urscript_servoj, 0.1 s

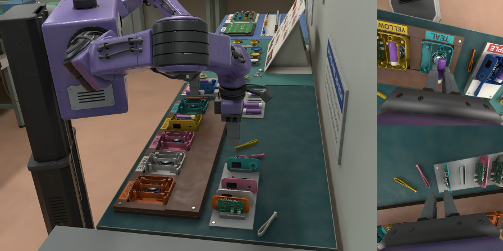R joints 121 54 48 128 73 78 64, 392 -195 87, 0 1 -100, -33 -94 -1, 21. L joints 111 61 57 137 -68 -87 78, 350 192 84, 1 0 -100, 34 94 1, 16. Torso joints 732. Base. Camera 171 -1154 618, 10 89 -44, 99 -14 -6
servoj([2.1048, 0.9368, 0.8389, 2.2299, 1.2677, 1.3652, 1.1137]) # right
rq_move(198) # right
servoj([1.9453, 1.0678, 0.9948, 2.3825, -1.1891, -1.5167, 1.3671]) # left
rq_move(212) # left
set_torso([0.732])
set_base([0.000, 0.000, 0.0000])

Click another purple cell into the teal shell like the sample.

servoj([2.1148, 0.9942, 0.7824, 2.1763, 1.2496, 1.3612, 1.0071]) # right
servoj([1.9188, 1.0669, 0.9686, 2.3986, -1.2453, -1.4876, 1.3811]) # left
rq_move(255) # left
set_base([0.000, 0.000, -0.0001])
